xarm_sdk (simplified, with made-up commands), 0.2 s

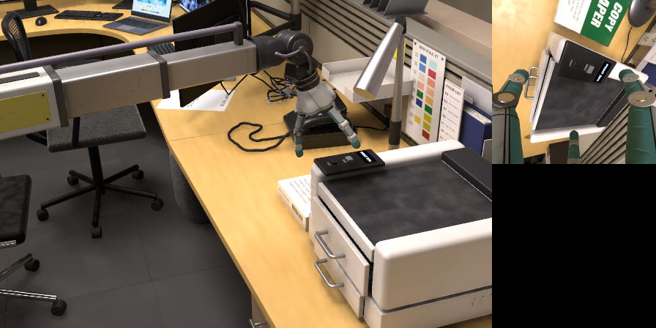R 187 -884 337, -5 -37 -93, -14 -92 37, 142, tips 0 -82 147, 71 41 147, -71 41 147. Camera -1096 -325 1019, 85 -23 -47, -28 -96 -4
arm.set_servo_cartesian([187.1, -884.2, 337.2, 158.2, -0.2, -8.4])
arm.set_gripper_position(850)
arm.move_thumb(0.0, -82.0, 146.5)
arm.move_index(71.2, 40.8, 146.8)
arm.move_middle(-70.8, 41.0, 146.6)

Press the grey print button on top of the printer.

arm.set_servo_cartesian([178.8, -836.4, 336.6, 158.7, 0.0, -8.4])
arm.move_thumb(0.0, -81.9, 146.6)
arm.move_index(71.0, 40.5, 147.0)
arm.move_middle(-70.7, 40.9, 146.7)
